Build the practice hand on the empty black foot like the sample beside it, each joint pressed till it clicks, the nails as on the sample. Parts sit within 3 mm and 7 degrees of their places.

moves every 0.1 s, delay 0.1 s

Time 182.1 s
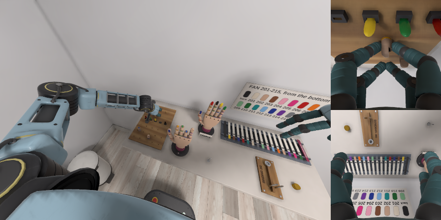C549 R608571290500600500406500533112t519434631i519566631m481566631r481434631e625538219 L485641374517586547406500534010t519514630i519488631m481494631r481506631e416557315

Lt499472483i500540469m500540465r500460465
Lt499474485
Li500540469
hold
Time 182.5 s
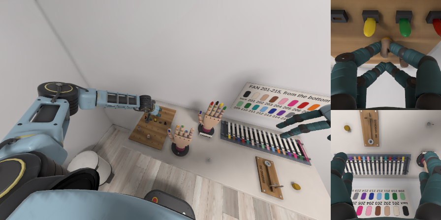C549 R608571290500600500406500533112t519434631i519566631m481566631r481434631e625538219 L485641374517586547406500534008t518512629i519488631m481495631r481505631e416557315

hold
L499496500t501470481i500546458m500544454r500456454
L500490499500502500500t501469479i500547455m500545451r500455451
L503479495500514500500t500469479i500547454m500545450r500455450
L506470490500528500500e484481493
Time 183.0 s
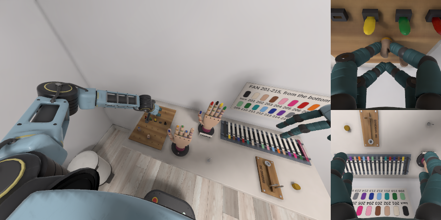C549 R608571290500600500406500533112t519434631i519566631m481566631r481434631e625538219 L485639374518586547406500535007t519512628i519488631m481496630r481504630e414556315

L508467486501538500500
L510469483501543500500
L511473482501545500500
L511475481501545499500
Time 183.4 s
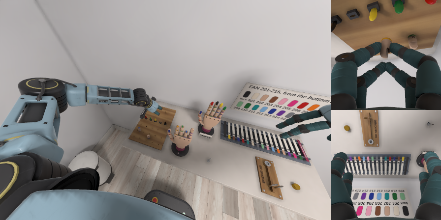C549 R608571290500600500406500533112t519434631i519566631m481566631r481434631e626538219 L488629369535586536429499570007t519512628i519488631m481496630r481504630e409550312

L511477481501546499500
L510479480501545499500
L510481480500546500500
L509482480500546500500
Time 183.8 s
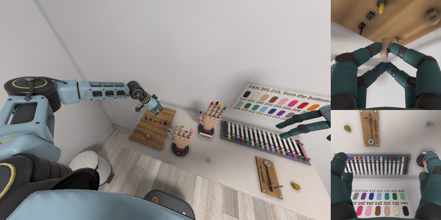C549 R608571290500600500406500533112t519434631i519566631m481566631r481434631e626538219 L492622362549586512479498598007t519512628i519488631m481496630r481504630e407550311

L509483480501546500500
L509483480501546500500i500547453
L508484480501545500500e520498512
L507485481501545500500
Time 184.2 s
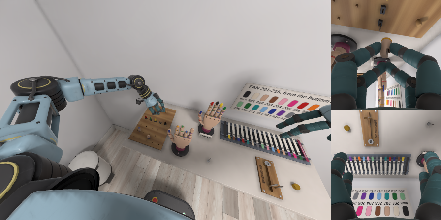C549 R608571290500600500406500533112t519434631i519566631m481566631r481434631e626538219 L495616355548587487530498595007t519512628i519488631m481496630r481504630e412551314

L507485482501545500500
L506486482501546500500
L506486482501546501500
L505486482501545501500
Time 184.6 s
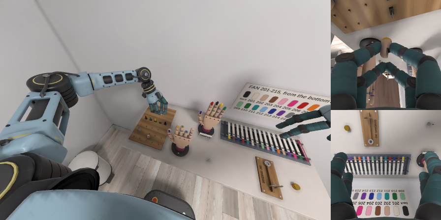C549 R608571290500600500406500533112t519434631i519566631m481566631r481434631e626538219 L497612349537587468569497572007t519512628i519488631m481496630r481504630e420550318

L505486482502545501500
L505487482502545501500
L505487483502545501500
L504487484501545502500
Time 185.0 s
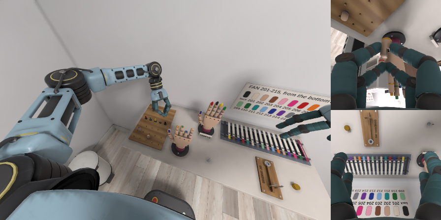C549 R608571290500600500406500533112t519434631i519566631m481566631r481434631e625538219 L498607342513588455598497521007t519512628i519488631m481496630r481504630e431548321

L504487484501545502500t500470480i500547451e533491505
L505487484501544502500e531489503
L505487484502544501500e530489503
L505487485502544502500e528489501
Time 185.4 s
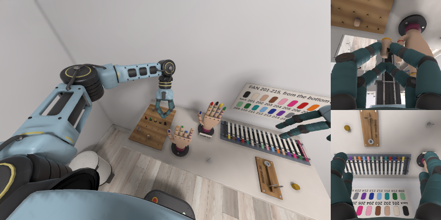C549 R608571290500600500406500533112t519434631i519566631m481566631r481434631e625538219 L500603337487589456595499470007t519512628i519488630m481496630r481504630e441545323

L505486485502545502500e528484500
L506486485501545502500e525478497
L506486484501545502500e526473496
L507486484502544502500e524468493
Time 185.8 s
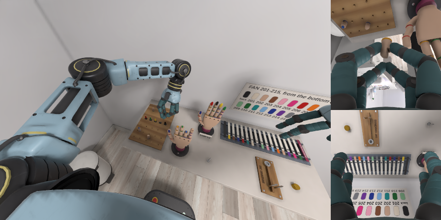C549 R608571290500600500406500533112t519434631i519566631m481566631r481434631e625538219 L501599334468589468572501431007t519512628i519488630m481496630r481504630e449539322

L507486484502544502500e522469492
L508486483502544502500e520468490
L508485483501545502500e518470489
L509485482501545502500e515474489
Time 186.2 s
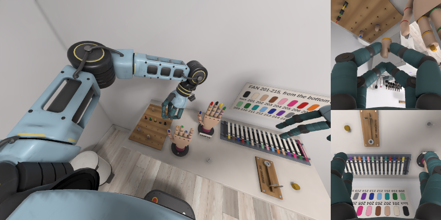C549 R608571290500600500406500533112t519434631i519566631m481566631r481434631e625538219 L504595329455589491529505404007t519512628i519488630m481496630r481504630e455528319

L511484480502544502500e513479490
L513484478502543502500e512483491
L514488477502539502500
L513492478501534502500
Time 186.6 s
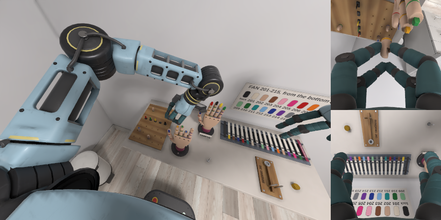C549 R608571290500600500406500533112t519434631i519566631m481566631r481434631e625538219 L509589322455587519473507404007t519512628i519488630m481496630r481504630e459521316

L509496484501522502500
L504498491500511501500
Lt500470481
hold
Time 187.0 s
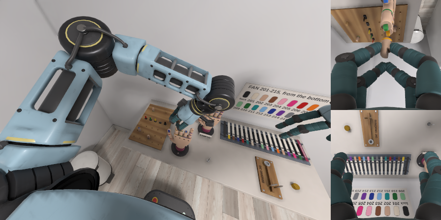C549 R608572290500600500406500533112t519434631i519566631m481566631r481434631e625538219 L511588319458586529454507411007t519512628i519488630m481496630r481504630e461520315

hold
hold
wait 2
L498500500
hold
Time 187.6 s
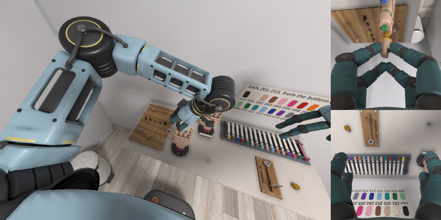C549 R608572290500600500406500533112t519434631i519566631m481566631r481434631e625538219 L511588319458586528454507411007t519512628i519488630m481496630r481504630e461520315

hold
L498499499
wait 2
L497502499499502496500t500470482i499547450
L497505500497504493500
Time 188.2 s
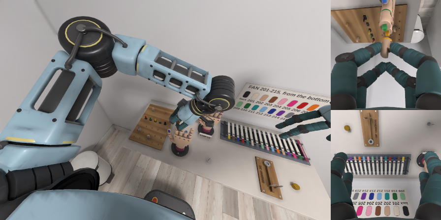C549 R608572290500600500406500533112t519434631i519566631m481566631r481434631e625538219 L511588319458586528454507411007t519512628i519488630m481496630r481504630e460520315

L496506500497504493500
L497506500
L498506499
L499507499
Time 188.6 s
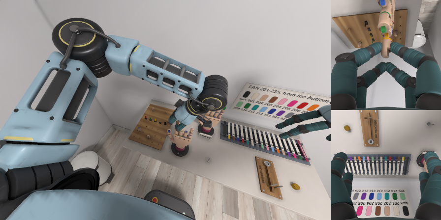C549 R608571290500600500406500533112t519434631i519566631m481566631r481434631e625538219 L511590319465590527452508413007t519512629i519489630m481496630r481504630e457521316

L499508500
L498509500
L498512501
L497514501
